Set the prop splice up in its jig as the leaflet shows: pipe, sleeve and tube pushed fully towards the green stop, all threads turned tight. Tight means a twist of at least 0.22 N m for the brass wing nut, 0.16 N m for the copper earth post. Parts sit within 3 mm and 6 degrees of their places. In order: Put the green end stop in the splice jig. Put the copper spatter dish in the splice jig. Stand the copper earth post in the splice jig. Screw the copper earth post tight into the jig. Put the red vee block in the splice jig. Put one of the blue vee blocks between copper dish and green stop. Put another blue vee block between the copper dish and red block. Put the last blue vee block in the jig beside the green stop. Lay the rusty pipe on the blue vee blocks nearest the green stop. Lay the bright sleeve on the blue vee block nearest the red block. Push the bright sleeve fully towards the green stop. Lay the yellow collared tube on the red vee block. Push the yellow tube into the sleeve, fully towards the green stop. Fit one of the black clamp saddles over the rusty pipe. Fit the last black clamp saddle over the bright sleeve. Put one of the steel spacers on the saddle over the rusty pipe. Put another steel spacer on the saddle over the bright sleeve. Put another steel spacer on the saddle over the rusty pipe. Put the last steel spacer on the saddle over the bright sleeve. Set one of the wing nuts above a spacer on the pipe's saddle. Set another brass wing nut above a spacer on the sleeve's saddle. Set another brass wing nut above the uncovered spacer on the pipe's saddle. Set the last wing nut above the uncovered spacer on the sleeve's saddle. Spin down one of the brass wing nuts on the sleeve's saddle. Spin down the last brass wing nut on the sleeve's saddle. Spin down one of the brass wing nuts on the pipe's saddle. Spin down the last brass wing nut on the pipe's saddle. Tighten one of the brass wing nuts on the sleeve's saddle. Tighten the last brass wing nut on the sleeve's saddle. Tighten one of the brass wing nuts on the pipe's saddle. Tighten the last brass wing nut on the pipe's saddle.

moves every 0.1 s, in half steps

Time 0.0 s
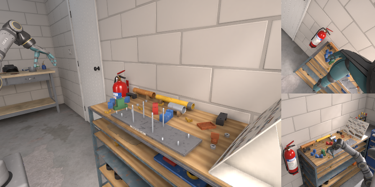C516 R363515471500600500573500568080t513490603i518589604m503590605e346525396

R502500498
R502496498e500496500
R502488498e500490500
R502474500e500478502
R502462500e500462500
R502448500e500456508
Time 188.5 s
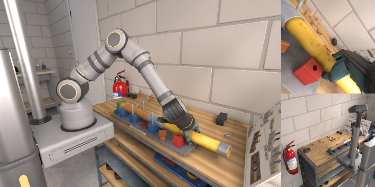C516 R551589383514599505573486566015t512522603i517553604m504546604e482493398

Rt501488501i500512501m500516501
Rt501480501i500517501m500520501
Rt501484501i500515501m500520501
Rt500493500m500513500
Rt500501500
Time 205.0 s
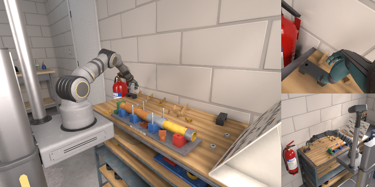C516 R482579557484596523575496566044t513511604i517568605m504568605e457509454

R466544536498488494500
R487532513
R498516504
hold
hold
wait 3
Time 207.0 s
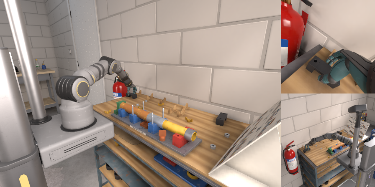C516 R478590561485597522571495570044t513511604i517568605m503567605e456518459

Rt500504500i500497500m500498500
Rt500510500i500492500m500492500
Rt500512500i500488500m500488500
Rt500511500i500488500m500489500
Rt500504499i500499499m500501499
Rt501513497i500495498m500499498
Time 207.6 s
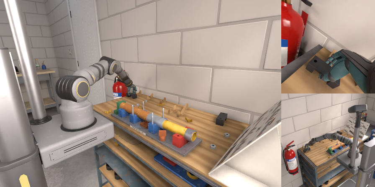C516 R478590561485596522571495570032t513516605i518560606m503560606e456518459

Rt502521493i500490496m500496497
Rt501520494
R502496498t501521494i499485497m500491498
R502484498i499485497
R502472498
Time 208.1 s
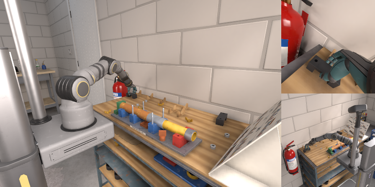C516 R478589561485597521571496570030t513518604i517561605m503561605e456518459

R500462498
R500462498
R500472498
hold
hold
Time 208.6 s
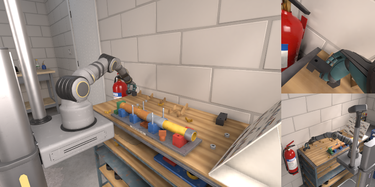C516 R478584561485597522571495570030t513518604i517561605m503561605e456515457

R502496498
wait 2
R499492484500508500500e498478492
R496486466500518500500
R493474436500532500500
R490466409500544500500
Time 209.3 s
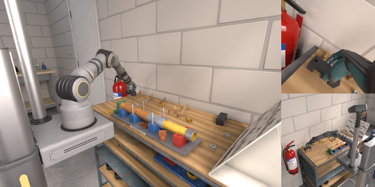C516 R477582555487596523579495562030t513518604i517561605m503561605e454509456

R489458389500556500500
R490454377500564500500
R490452371498568500500
R488452371498568500500
R488454371498568500500
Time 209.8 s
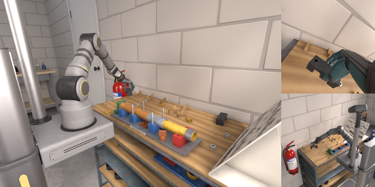C516 R475573531498596527598496521030t513518604i517561605m503561605e440489446

R486454371498566500500
R488454371496566500500
R486454373496568500500
R488454373496568500500
R486454373496568500500
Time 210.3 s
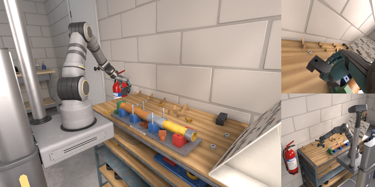C516 R473564505511596524597496474030t513518604i517561605m503561605e434478433

R486454373496566500500
R486454375498566500500
R488456381498564500500
R489460391498560502500
R490468411496548502500
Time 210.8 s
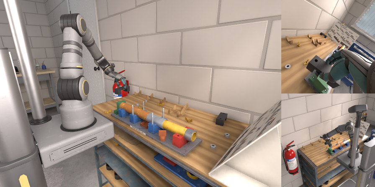C516 R470555480520596517576496435030t513518604i517561605m503561605e433472421

R493476436496534502500
R496486462496520500500
R499492482498510500500
hold
hold
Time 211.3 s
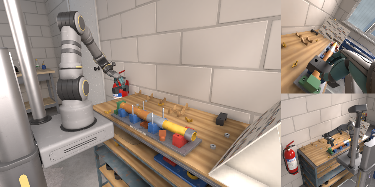C516 R469553474522597513567495426030t513518604i517561605m503561605e433471417

hold
hold
R502500500
hold
R502500500
R502500500
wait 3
B500496500
B500485500
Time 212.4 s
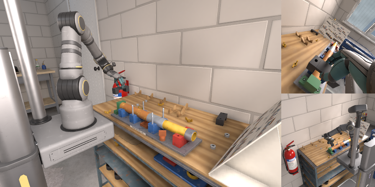C516 R470553474522597513567495426030t513518604i517561605m503561605e433471417

B500470500
B499455501
B499445501
B499440501
B500441500
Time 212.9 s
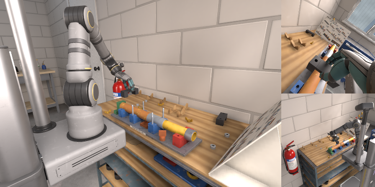C516 R486553454522597513567495426030t513518604i517561605m503561605e448471400

B500448500
B500459501
B499473501
hold
hold
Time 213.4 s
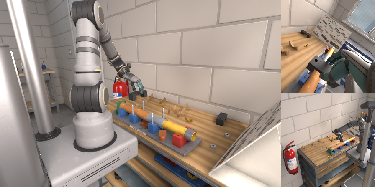C516 R496553443522597514568495426030t513518604i517561605m503561605e459471386

hold
hold
hold
R502510500
R502522504
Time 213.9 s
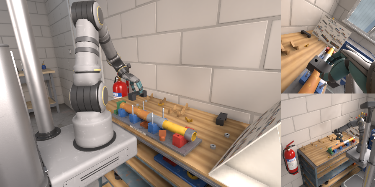C516 R496554444522597513568495426030t513518604i517561605m503561605e459471387

R502530504
R502530502
R502520500
hold
hold
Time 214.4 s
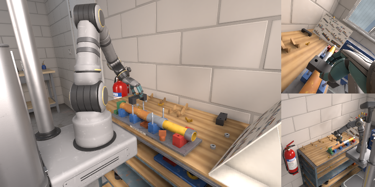C516 R496559444522597513568495426030t513518604i517561605m503561605e459472390

hold
R502504498500502502500
R502506500500504502500
R502508500
R502508500
R500508498
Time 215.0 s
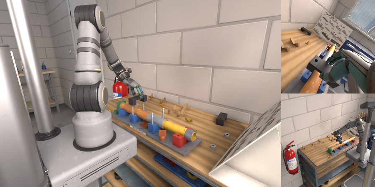C516 R496560444521597513566495425030t513518604i517561605m503561605e460473391

R500508498
R500508498
R502508500
R502506500
hold
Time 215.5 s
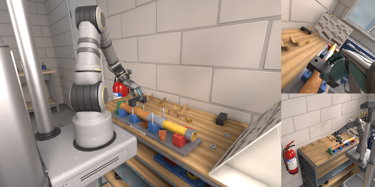C516 R496562444521597513566495425030t513518604i517561605m503561605e460473392

R502500498
hold
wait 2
R502506498
R502512498500498500500t500521494m501491497
R502518498
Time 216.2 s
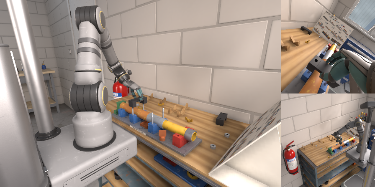C516 R496563444521597513566495425030t513518604i517561605m503561605e460473393

R502520498
R502518498
R502514498
R502508500
hold
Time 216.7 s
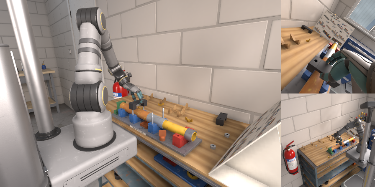C516 R496567444521597513567495426030t512518604i517561605m504561605e460474395

hold
hold
R500498498502502498500
R500496498504504494500t502521494
R500500498504504494500
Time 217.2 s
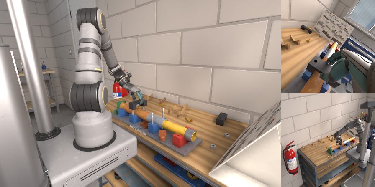C516 R496567444523596514566495425030t512518604i517561605m504561605e459474395

R500504498
hold
hold
R502500500
hold
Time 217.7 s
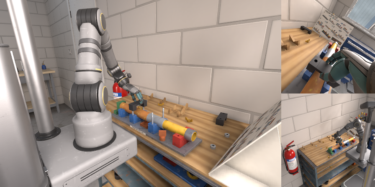C516 R496568444524596514565495424030t512518604i517561605m504561605e459474395

hold
hold
R502508498
R504518498500502502500
R504528498500502504500
R504532498498502506500
